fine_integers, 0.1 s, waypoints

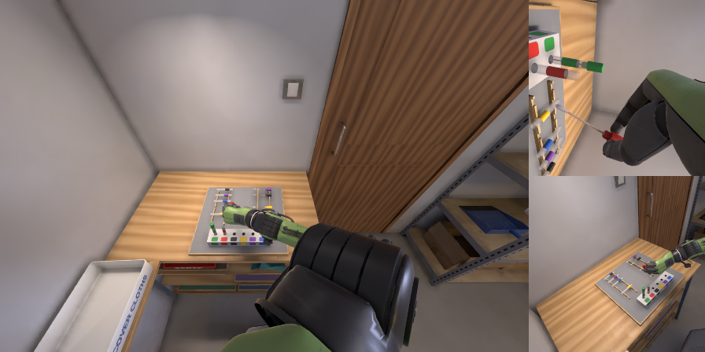R 467 -309 177, 74 -50 -45, 60 79 11, 4, tips 15 33 125, 16 60 126, 6 44 72, -10 40 64. Base. Head -51 44. Camera 102 -64 759, 45 -56 -69, -78 -63 0
46706,-30927,17652,7217,19228,-2979,402,1531,3286,12478,1554,5975,12567,650,4402,7220,-996,4034,6379,0,0,0,-8883,7677

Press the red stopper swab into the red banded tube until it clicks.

46244,-26141,20498,4287,16676,-3485,98,1467,3496,12393,1573,5749,12501,648,4391,7197,-997,4034,6370,1,0,0,-8847,7679
